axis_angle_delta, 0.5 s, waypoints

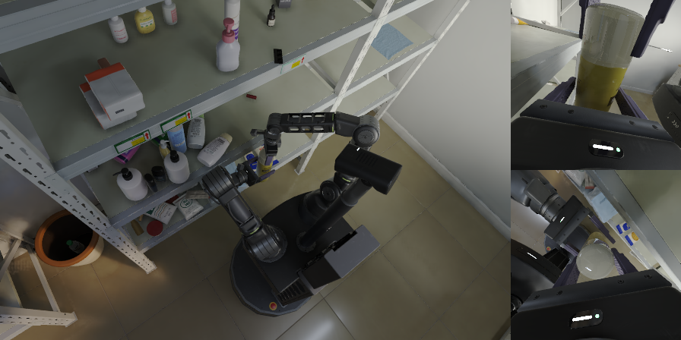R 384 -77 1073, 0 0 -100, 85 -52 0, 67. L 382 -92 978, -1 -98 -19, -100 1 0, 88. Camera -88 498 2312, 32 -35 -88, -59 -80 10

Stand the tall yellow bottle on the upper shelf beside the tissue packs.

right position: -0.1 0.0 0.2; gripper: 5.2
left position: 0.1 -0.4 -1.7; rotation: -0.90 -0.01 0.43 11.8
